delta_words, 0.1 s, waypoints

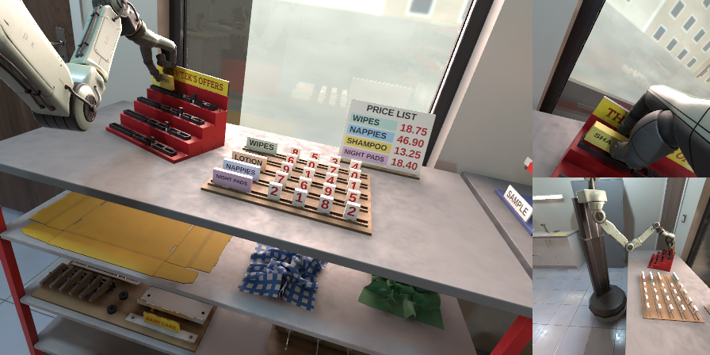R -317 242 1107, 11 97 21, 61 -24 76, 0, tips 20 43 149, 21 71 150, 8 53 78, -13 50 69. Base. Camera 1269, 6 46 89, 99 -14 0

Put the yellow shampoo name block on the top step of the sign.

R down 15 tipaway 0 open 1t501506498i501494498m500500500r500500500 B500500500
